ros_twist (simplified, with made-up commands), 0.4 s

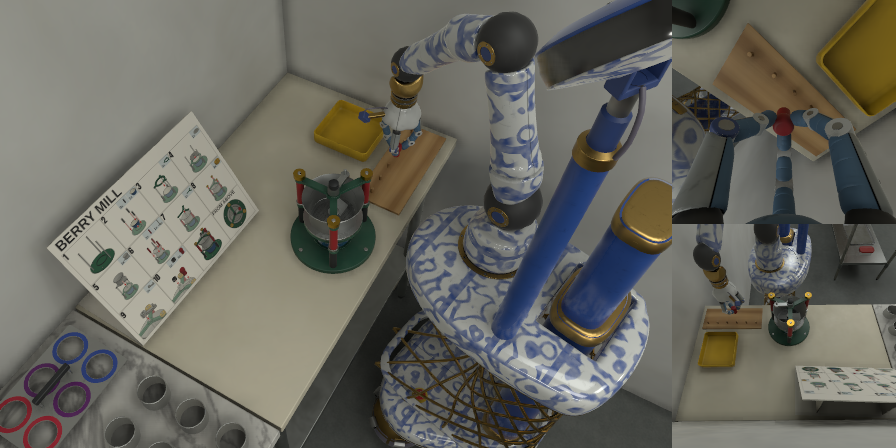R 398 -83 108, 0 1 -100, 40 -92 -1, 18, tips 0 -18 146, 15 8 146, -14 8 146. Base. Camera -158 788 1222, 38 -44 -82, -75 -66 1

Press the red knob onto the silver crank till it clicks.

twist: {linear: {x: -0.001, y: 0.151, z: 0.165}, angular: {x: 0.01, y: 0.01, z: 0.34}}
gripper: {position: 0.003}
thumb: {thumb_x: 0.000, thumb_y: 0.000, thumb_z: 0.000}
index: {index_x: 0.000, index_y: 0.000, index_z: 0.000}
middle: {middle_x: 0.000, middle_y: 0.000, middle_z: 0.000}
cmd_vel: {linear: {x: 0.000, y: 0.000}, angular: {z: 0.000}}
